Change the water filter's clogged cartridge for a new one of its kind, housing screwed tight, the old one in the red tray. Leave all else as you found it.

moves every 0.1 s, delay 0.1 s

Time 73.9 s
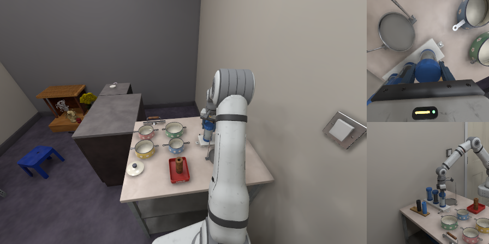C538 R538646419499600500413499550057e532541340

R502500501499557499500
R502500501499557499500
R503500500499557499500
R503500500499557499500
R503500500499558499500
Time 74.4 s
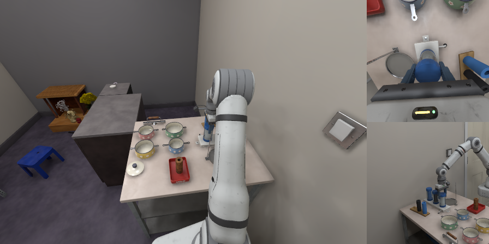C538 R538647419500600501499499600057e532540340

R503500500499557500500
R503500499499550500500
R502500499499541500500
R502500499499525500500
hold
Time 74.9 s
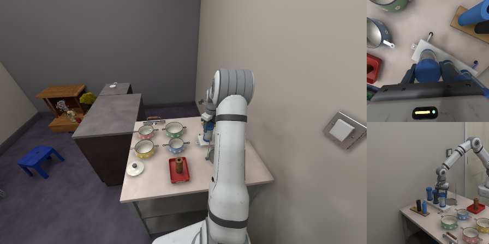C538 R538647419500600501577500564057e531541340

hold
hold
R502500499499500500513
hold
hold
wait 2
